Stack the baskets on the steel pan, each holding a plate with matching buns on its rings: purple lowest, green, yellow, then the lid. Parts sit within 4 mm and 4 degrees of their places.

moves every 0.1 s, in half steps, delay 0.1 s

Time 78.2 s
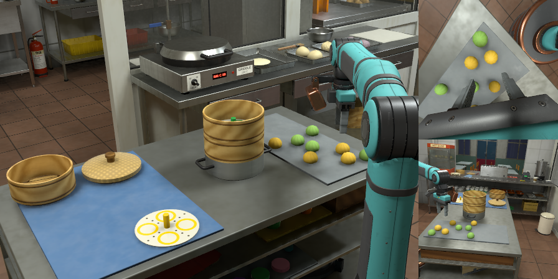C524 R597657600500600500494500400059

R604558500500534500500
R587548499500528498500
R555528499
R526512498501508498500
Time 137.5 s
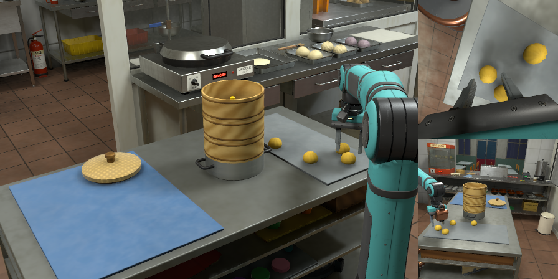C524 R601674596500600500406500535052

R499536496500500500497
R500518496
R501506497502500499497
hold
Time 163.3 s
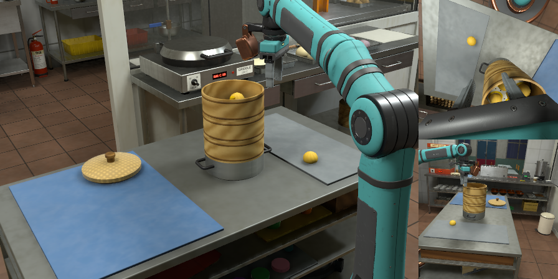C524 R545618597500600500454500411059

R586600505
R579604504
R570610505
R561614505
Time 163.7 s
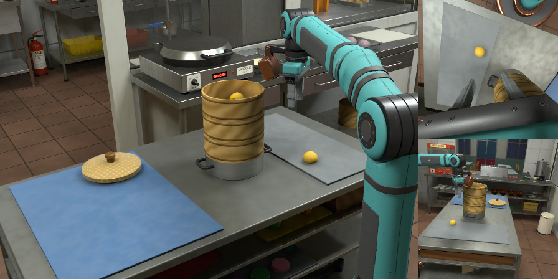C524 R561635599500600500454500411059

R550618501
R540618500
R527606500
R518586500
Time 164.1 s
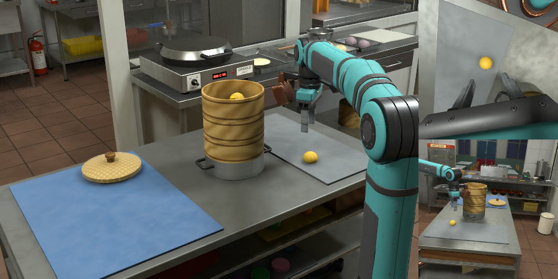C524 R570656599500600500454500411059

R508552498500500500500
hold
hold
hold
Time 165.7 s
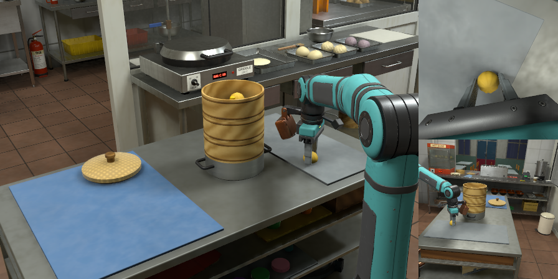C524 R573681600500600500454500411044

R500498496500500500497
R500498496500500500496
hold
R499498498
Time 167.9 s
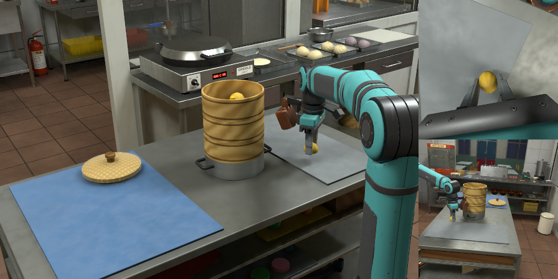C524 R573671600500600500454500411037

R496360497
R480364497
R463368499
R444374500
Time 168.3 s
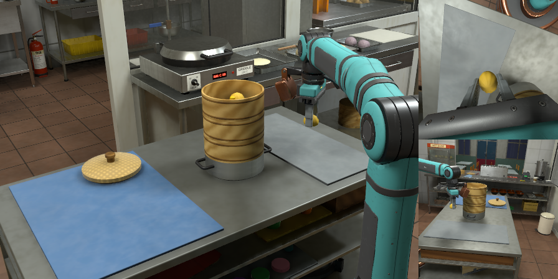C524 R570644600500600500454500411037

R433378501
R421384500
R412390500
R401404500
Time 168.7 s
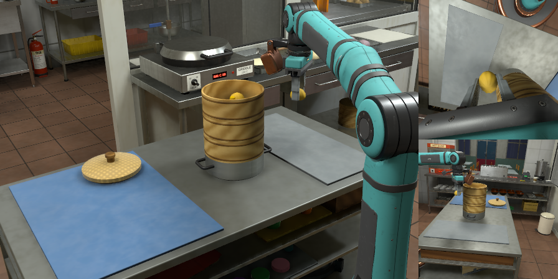C524 R557624600500600500454500411037

R390418501
R377442503
R369460503
R362480504
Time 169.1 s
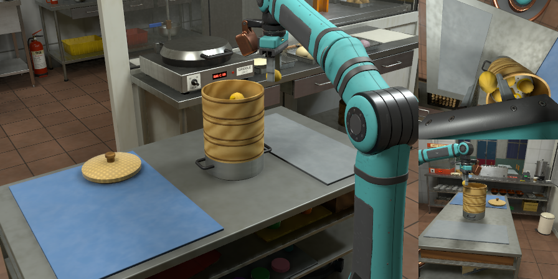C524 R540613601500600501454500411037

R361492502
R361500502
R366502502
R384504502
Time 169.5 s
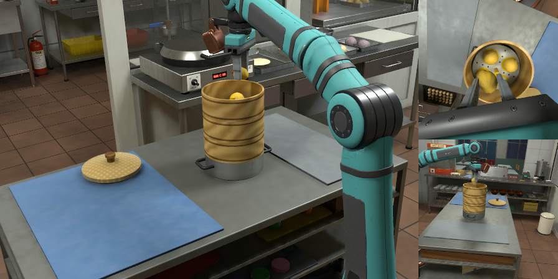C524 R516612602500600500454500411037

R406502501
R444500500
hold
R495498498
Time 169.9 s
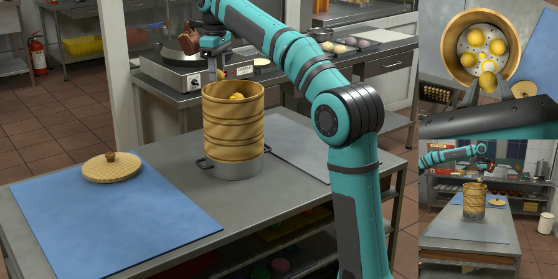C524 R501613602500600500454500411037

hold
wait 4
R504498498
hold
hold
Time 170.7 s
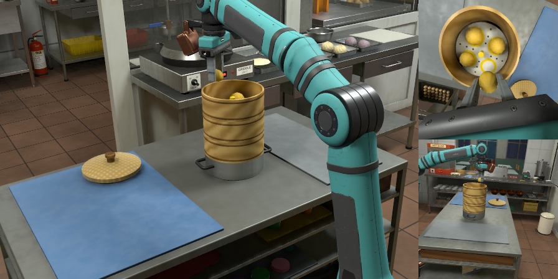C524 R501613603500600500454500411037

hold
hold
R501524497
R501550497
R501576497
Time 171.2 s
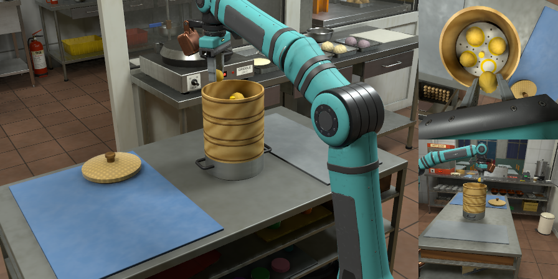C524 R501613603500600500454500411037

R501584497
R501578497500500500500
R502566499
R502544499
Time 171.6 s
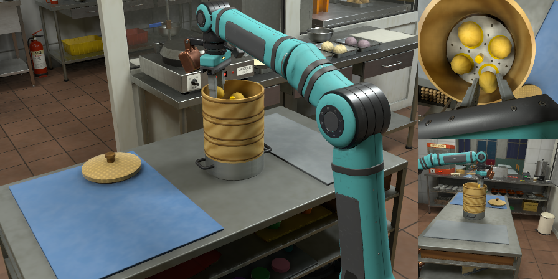C524 R501629602500600500454500411037

R501528497500500500517
hold
hold
hold
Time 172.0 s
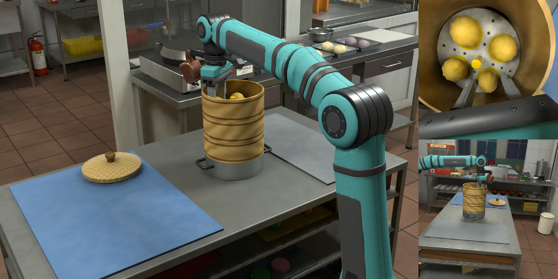C524 R501634602500600500454500411054

R502498499
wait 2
R501470497
R499438498
R496402497
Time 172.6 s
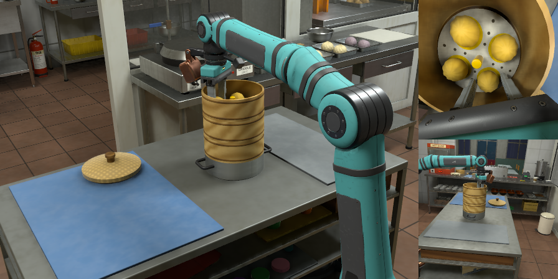C524 R501630603500600500454500411054

R490386498500500500506
R469400496
R443430494
R410474490
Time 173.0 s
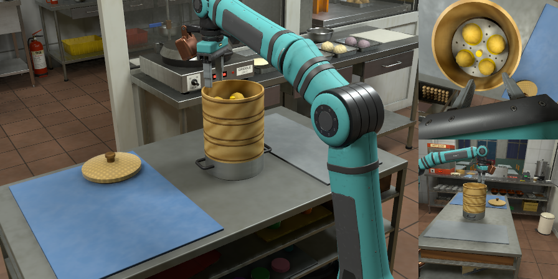C524 R497613602500600500454500411060

R384508490
R373536489
R372554487
R376562487
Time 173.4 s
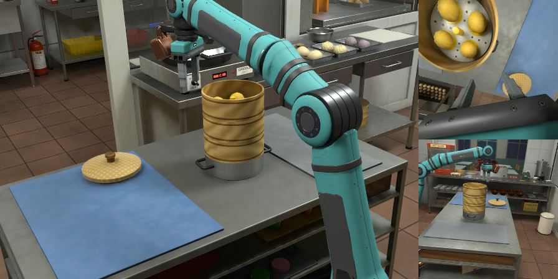C524 R476618601500600500454500411060

R379566488
R380568490
R382570489
R384574488
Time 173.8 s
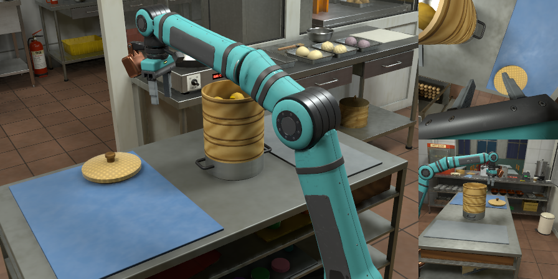C524 R457628599501600500454500411060

R386576489
R389580490
R392582491
R396586491
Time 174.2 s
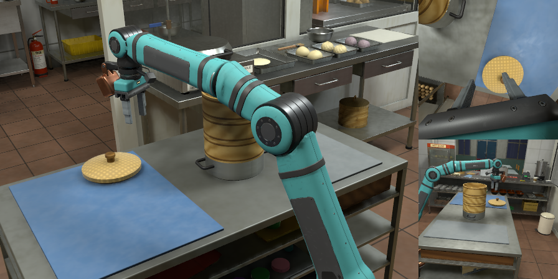C524 R437642598501600500454500411060

R401588492
R418578493
R436560495
R463534494
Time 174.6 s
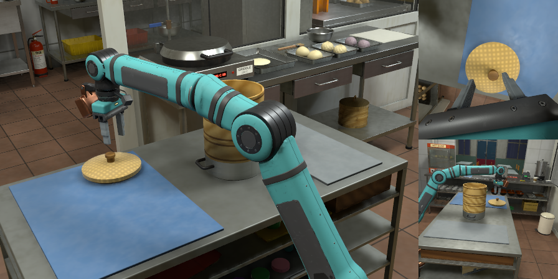C524 R420657597501600500454500411060

hold
R497500499
hold
hold
hold
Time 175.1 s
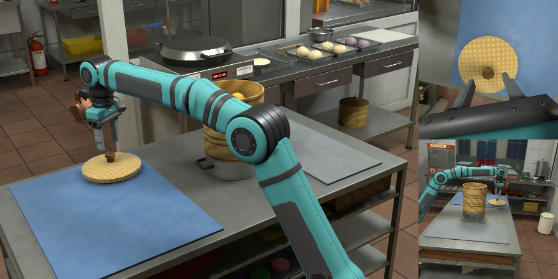C524 R417660596500600500454500411060

hold
R504496500
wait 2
R504516500
R504538500
R504558500
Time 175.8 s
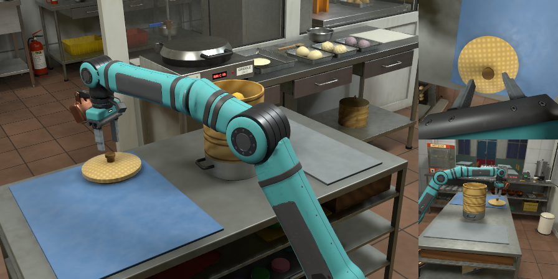C524 R417663596500600500454500411060

R503562501
R503552501
R503536501
R504518498
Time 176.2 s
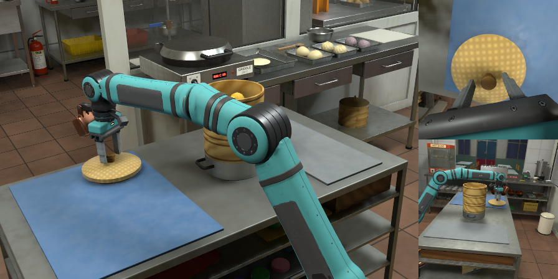C524 R417672596500600500454500411060

hold
hold
R503496501500500500460
R503498501500500500460
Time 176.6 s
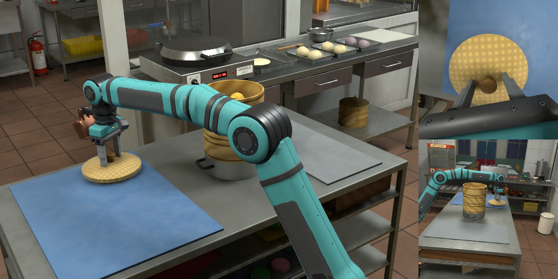C524 R417674596500600500454500411060

R503498501500500500460
R502496499500500500464
hold
hold
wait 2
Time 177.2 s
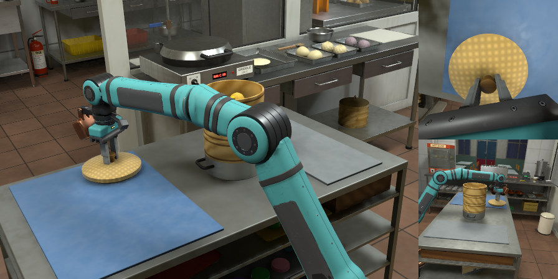C524 R417674596500600500454500411030

R504470500
R506438499
R518400500
R531380500
R550372501
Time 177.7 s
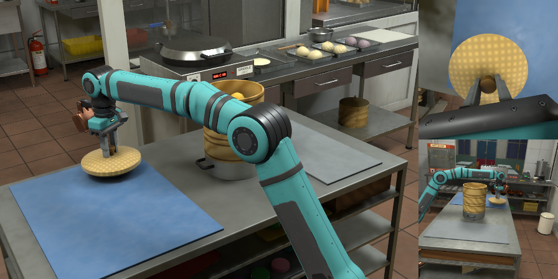C524 R418663596500600500454500411030

R564372501
R575376502
R580378502
R584382501
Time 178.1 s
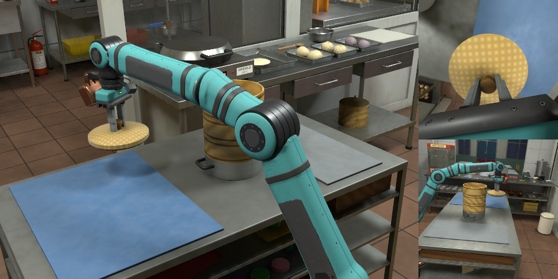C524 R427644597500600500454500411030

R586382501
R590386501
R593390501
R600396502
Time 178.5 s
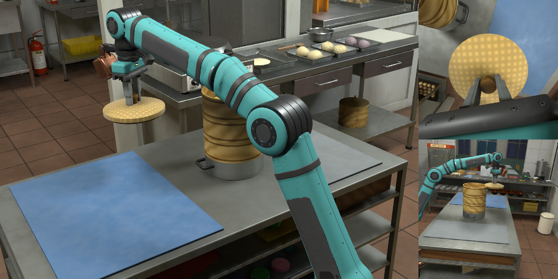C524 R441624597500600500454500411030

R606402501
R615414501
R622426500
R630446503
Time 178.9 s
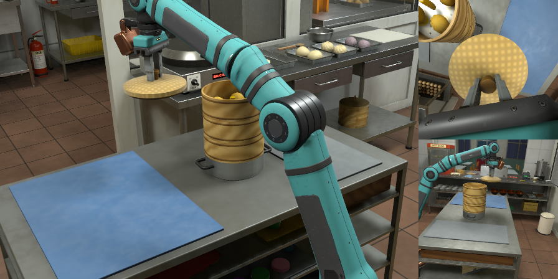C524 R462606598500600500454500411030

R636462502
R641478503
R642490501
R642500501
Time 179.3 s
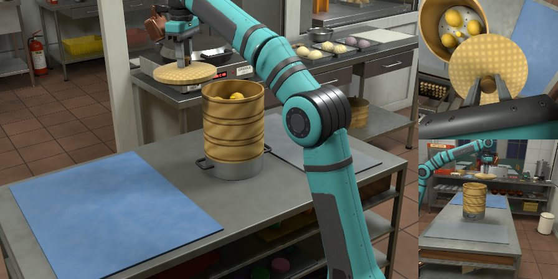C524 R485600598500600500454500411030

R638506501
R620508501
R598508501
R559506501
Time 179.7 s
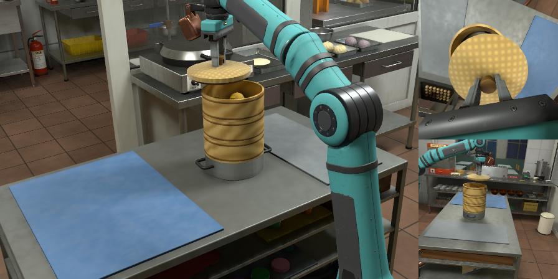C524 R508601599500600500454499411030

R529502499
hold
hold
hold
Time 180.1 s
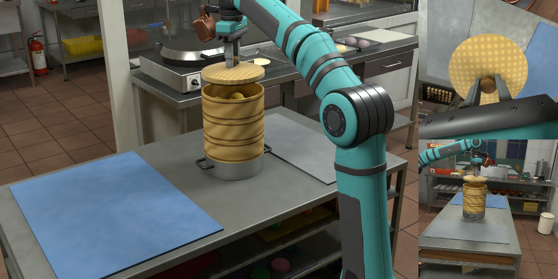C524 R513602599500600500454500411030

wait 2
R498496496
hold
R498498496
hold
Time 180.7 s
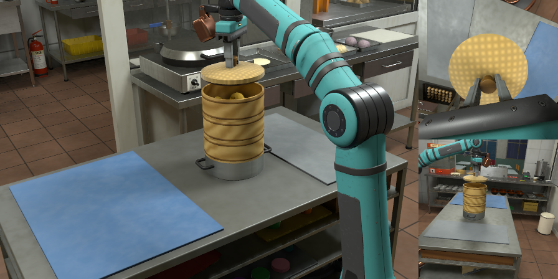C524 R513602599500600500454500411030

hold
hold
R501510497501500502500
R503526496
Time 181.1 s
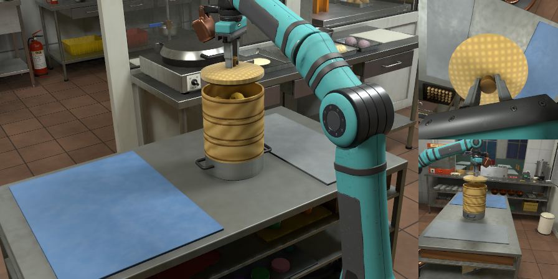C524 R513602599500600500454500411030

R503540496
R503546496
R501538497
R501528497
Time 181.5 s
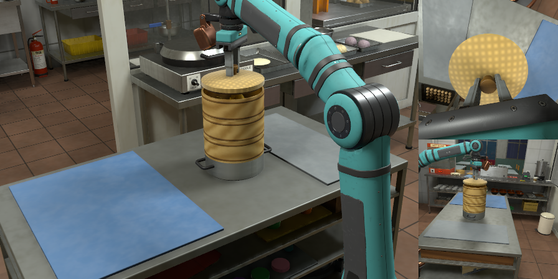C524 R513610599500600500454500411030

R501516497
R501510497
R501506497
R501504497
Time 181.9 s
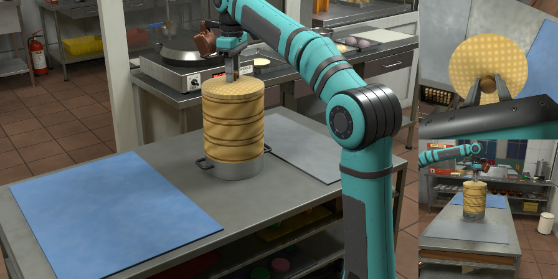C524 R513613599500600500454500411030

hold
hold
R501498497500500500500
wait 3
R501498497500500500530
hold
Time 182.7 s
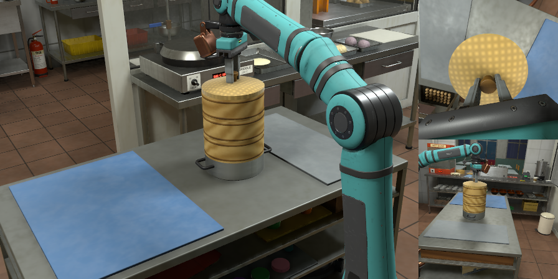C524 R513613598500600500454500411034

hold
hold
R501496497
R501476497
R501452497500500500540
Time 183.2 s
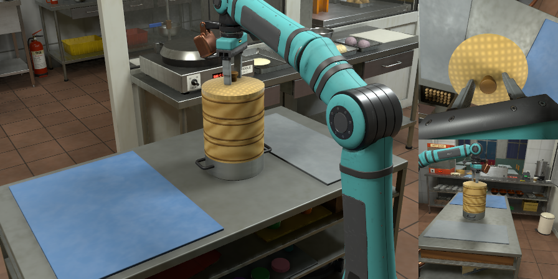C524 R513613598500600500454500411060

R508428485500500500540
R518418466500500500540
R534424435500500500526
R548440410
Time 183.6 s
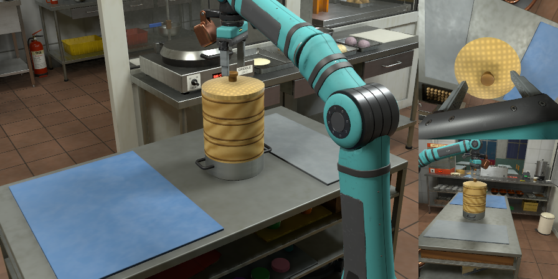C524 R514603597500600500454500411102

R550464405
R545484416
R526498446
R513500473
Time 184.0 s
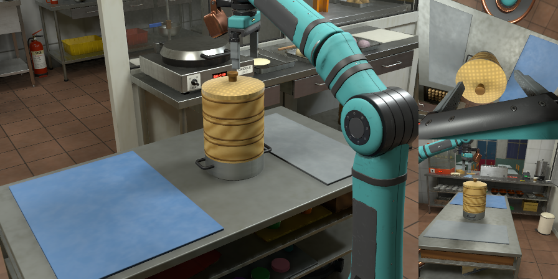C524 R523596580500600500454500411110

hold
hold
hold
hold
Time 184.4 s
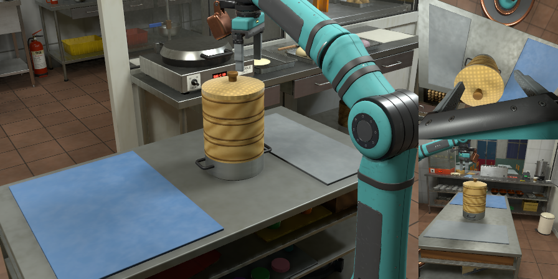C524 R524596579500600500454500411110

hold
hold
hold
hold
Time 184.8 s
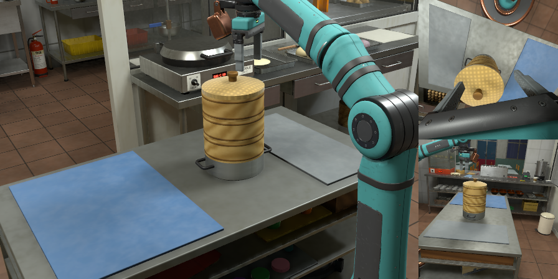C524 R524596579500600500454500411110

hold
hold
hold
hold
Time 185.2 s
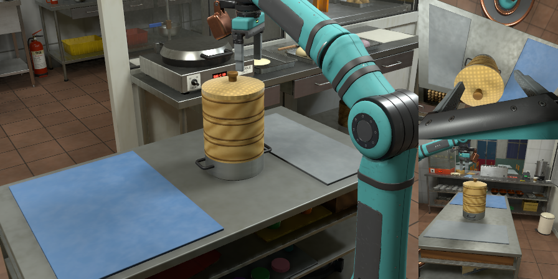C524 R524596579500600500454500411110

done
